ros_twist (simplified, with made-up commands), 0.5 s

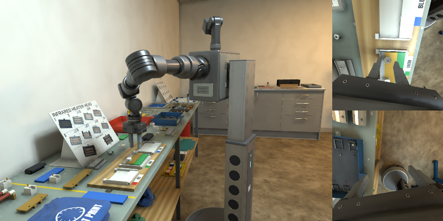R 411 -443 148, 0 0 -100, -75 -66 0, 110. L 250 512 82, 0 0 -100, -99 -17 0, 34. Base. Camera -497 1322 461, 56 -81 -18, -83 -56 -2

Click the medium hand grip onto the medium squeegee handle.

right_twist: {linear: {x: 0.000, y: 0.000, z: 0.000}, angular: {x: 0.00, y: 0.00, z: 0.00}}
right_gripper: {position: 0.110}
left_twist: {linear: {x: 0.064, y: -0.114, z: 0.040}, angular: {x: 0.01, y: -0.06, z: 0.06}}
left_gripper: {position: 0.062}
cmd_vel: {linear: {x: 0.000, y: 0.000}, angular: {z: 0.000}}
